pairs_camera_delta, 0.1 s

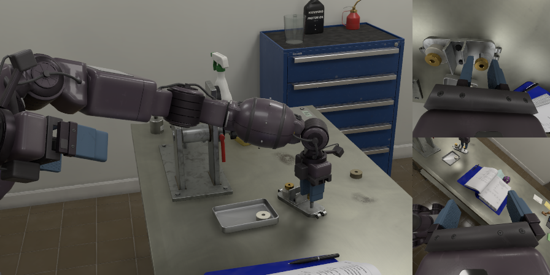R -176 20 725, 67 18 72, 74 -17 -65, 94. L 287 150 1475, 4 92 40, 44 34 -83, 31. Camera 800, -4 -92 -40

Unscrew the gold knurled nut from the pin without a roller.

R: position x=+0 y=+0 z=+0 | L: position x=+0 y=+3 z=+1 rotation rx=+0.1 ry=-0.2 rz=+0.0
